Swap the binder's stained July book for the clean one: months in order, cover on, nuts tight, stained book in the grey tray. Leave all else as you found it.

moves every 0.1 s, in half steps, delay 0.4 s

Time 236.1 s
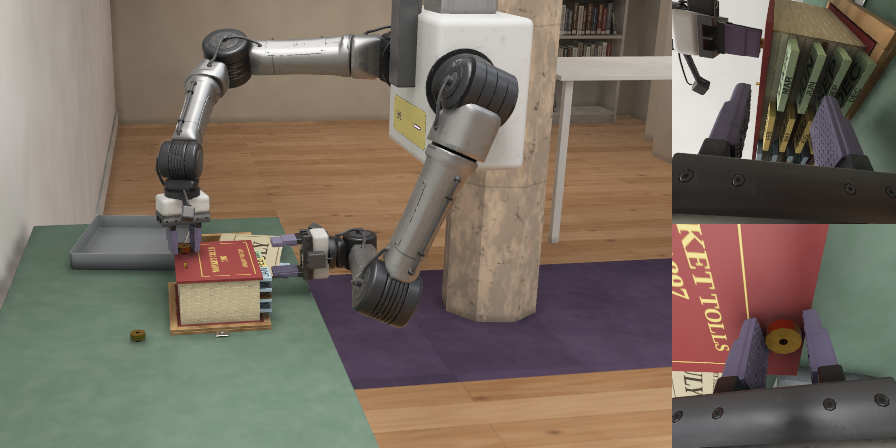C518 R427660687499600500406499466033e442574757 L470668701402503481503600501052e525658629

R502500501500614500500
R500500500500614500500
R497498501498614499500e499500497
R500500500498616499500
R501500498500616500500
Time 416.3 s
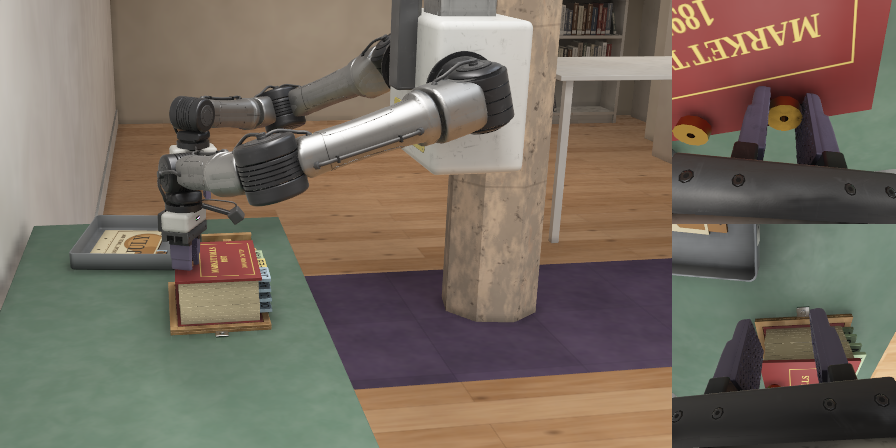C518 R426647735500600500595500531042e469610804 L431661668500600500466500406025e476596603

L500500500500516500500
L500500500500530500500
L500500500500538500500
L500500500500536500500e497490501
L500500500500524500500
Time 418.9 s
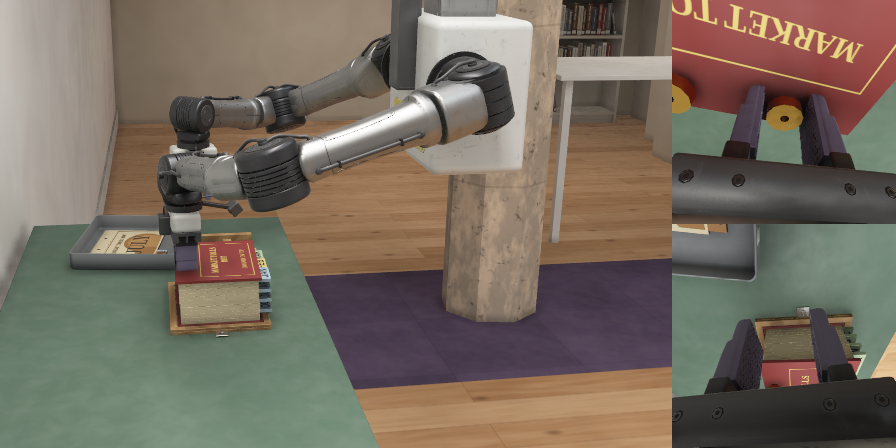C518 R426647735500600500595500531042e469610804 L431661668500600500534500406033e477599603

hold
hold
hold
hold
L500500500500536500500e495486502
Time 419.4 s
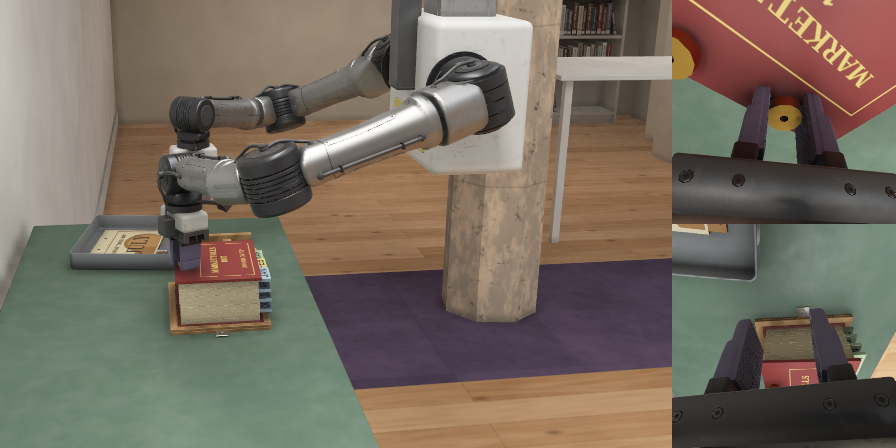C518 R426647735500600500595500531042e469610804 L431662668500600500560500420025e478601602

L500500500500572500500
L500500500500590500500
L500500500500592500500
L500500500500596500500
L500500500502596501500
L500500500500594500500
L500500500500586500500e494482503
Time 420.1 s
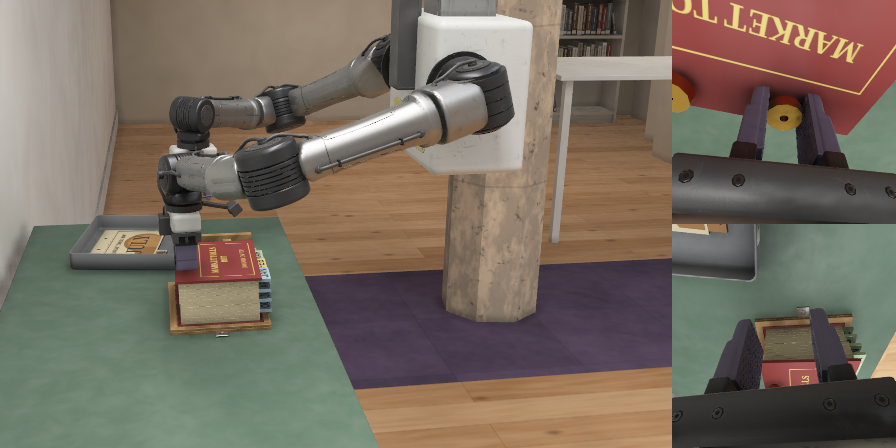C518 R426647735500600500595500531042e469610804 L431662668500600500518500402027e477598603

L500500500500556500500
hold
L500500500500508500500
hold
hold
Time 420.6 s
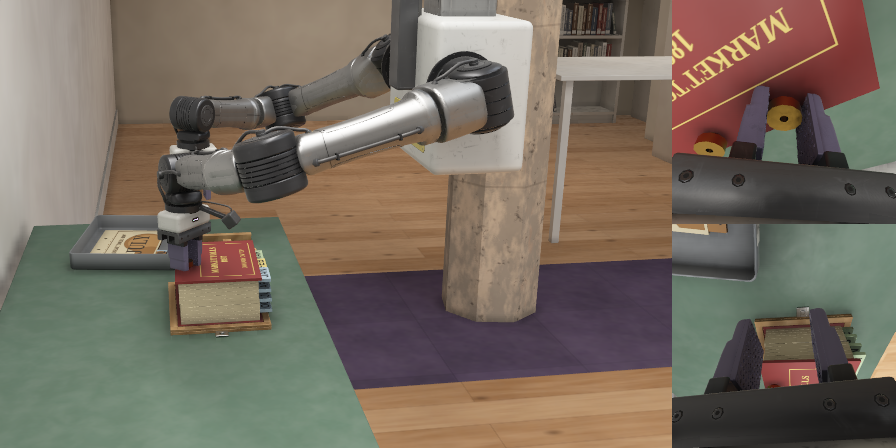C518 R426647735500600500595500531042e469610804 L431662668500600500449500414027e476595603

L500500500500518500500
L500500500500532500500
L500500500500540500500
L500500500500538500500
L500500500500524500500
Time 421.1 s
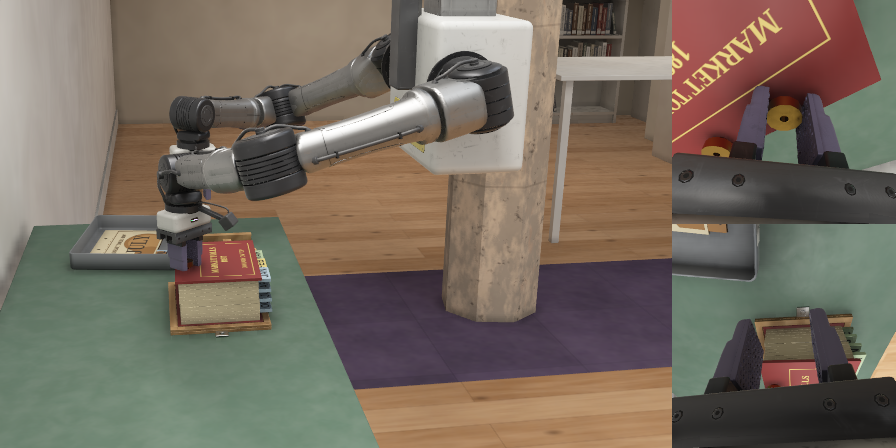C518 R426647735500600500595500531042e469610804 L431662668500600500440500420027e476595603

L500500500500510500500
hold
hold
L500500500500500500516
hold
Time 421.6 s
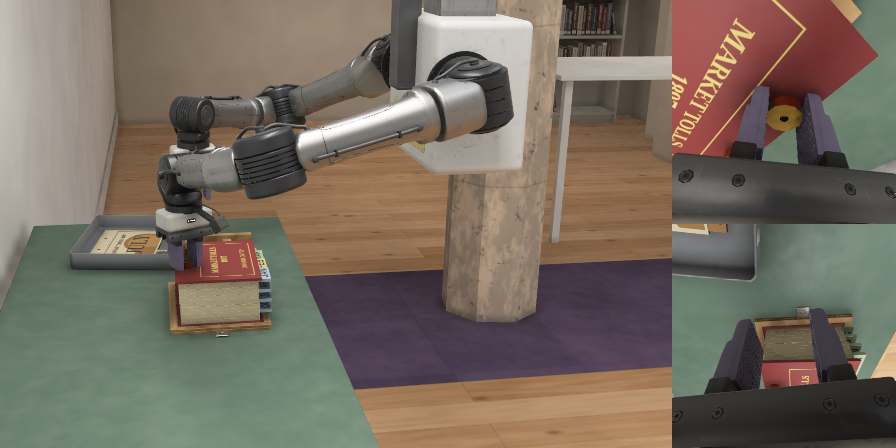C518 R426647735500600500595500531042e469610804 L431662668500600500421500439026e476594603

hold
hold
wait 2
L500494500
L500484500
L502464492500498500500
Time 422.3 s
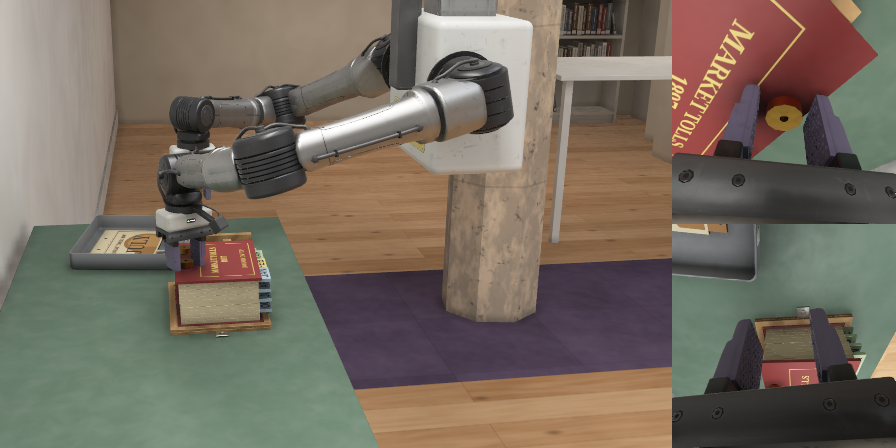C518 R426647735500600500595500531042e469610804 L431662668500600500420500439042e476594603

L506444481500494500500
L515442456500488500500
L527462428500478500500
L534482407501470498500
L538492400501468498500e550486414
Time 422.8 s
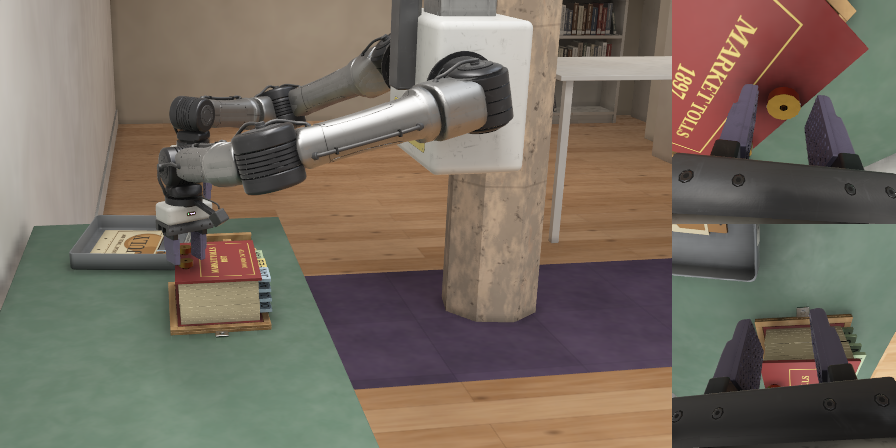C518 R426647735500600500595500531042e469610804 L431657667500600500421500439042e476592602

L538494400500468500500
L537494401498470499500
L535496405498470499500
L533496413500472500500
L526496430500478500500
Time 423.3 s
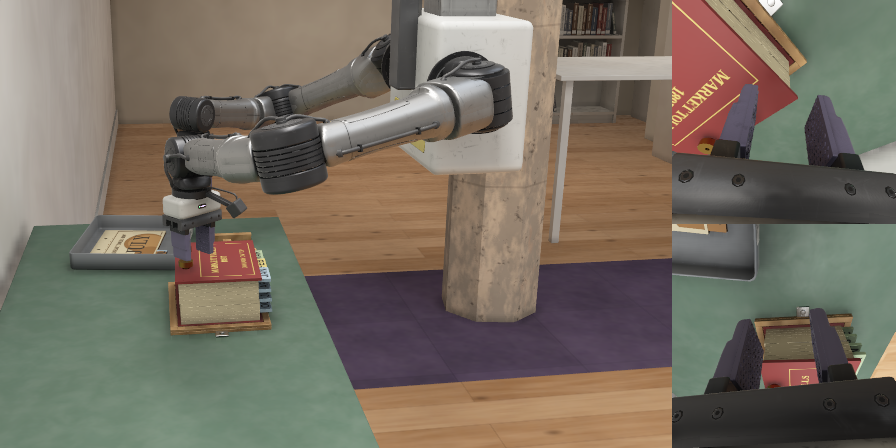C518 R426647735500600499595500531042e469610804 L439649646500600500437500423042e484587584

L517496452500486500500
L509498475500492500500
L503500490
hold
hold
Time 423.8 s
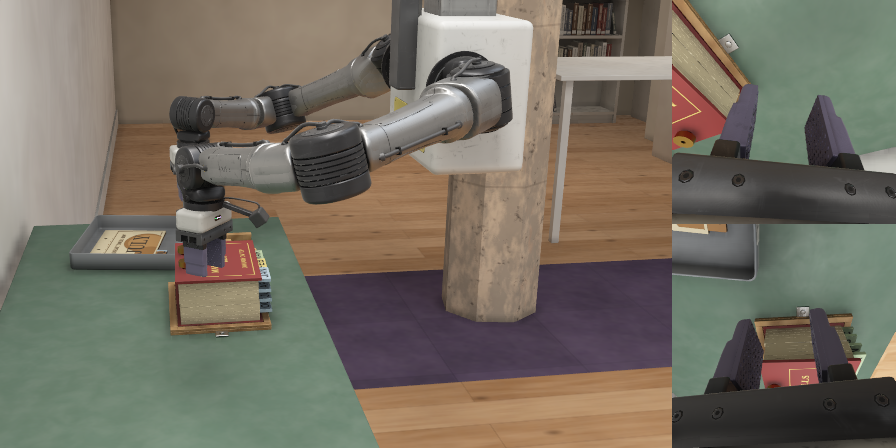C518 R426647735500600499595500531042e469610804 L447648624500600500457500410042e500585566

hold
hold
hold
hold
hold
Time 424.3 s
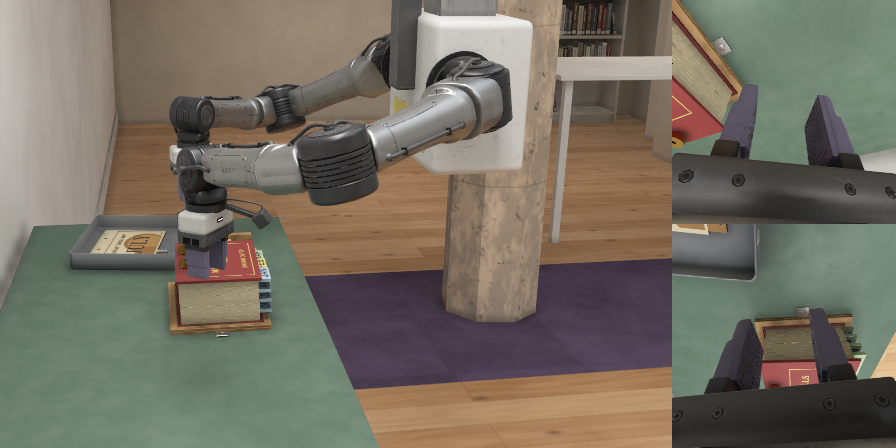C518 R426647735500600500595500531042e469610804 L448647622500600500459500409042e502584564

hold
hold
hold
hold
hold
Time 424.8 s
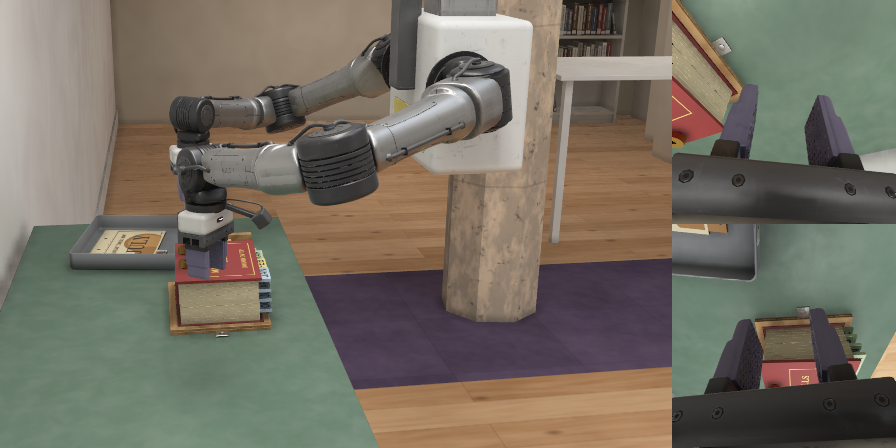C518 R426647735500600500595500531042e469610804 L448647622500600500459500409042e502584564

done
